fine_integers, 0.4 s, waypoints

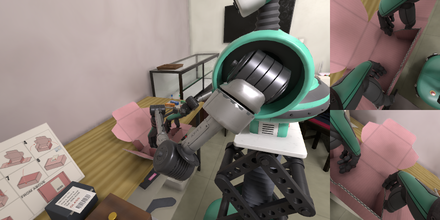R 447 -112 29, 8 15 -98, 99 9 10, 34, tips 14 22 124, 21 71 126, 4 71 125, -12 71 122, -27 73 109. L 412 53 33, -37 27 -89, -78 43 46, 65, tips 15 -5 124, 21 -83 125, 4 -86 125, -13 -82 122, -27 -84 109. Base. Camera 12 623 563, 49 -77 -41, -86 -49 -10
44674,-11241,2882,-20742,-22897,-2652,3407,1395,2193,12431,2073,7095,12566,407,7105,12508,-1231,7139,12184,-2743,7316,10930,41184,5264,3341,14469,-24908,-6426,6508,1540,-467,12389,2125,-8340,12512,437,-8608,12488,-1262,-8155,12174,-2729,-8368,10913,0,0,0

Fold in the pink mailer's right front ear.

43414,-7789,2901,-20656,-22713,-2349,3161,1513,2451,12433,2124,7109,12506,410,7121,12514,-1227,7124,12179,-2740,7384,10859,40538,5901,2169,14348,-24680,-6978,6520,1517,-628,12400,2135,-8607,12552,428,-8540,12517,-1265,-8135,12172,-2740,-8370,10912,-2,-2,2
